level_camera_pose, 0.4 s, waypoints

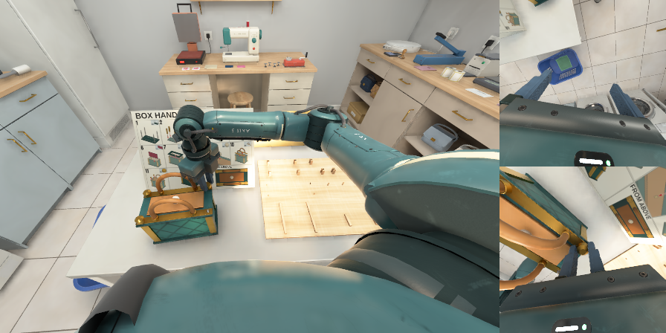R -129 425 341, 0 100 -1, 45 0 89, 20. L -547 150 125, 0 100 0, -39 0 -92, 110. Base. Head -29 46. Camera 576, 0 72 70, 100 0 0
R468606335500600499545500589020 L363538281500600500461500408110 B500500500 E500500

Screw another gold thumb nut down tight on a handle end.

R468606335500600500599500513000 E501500
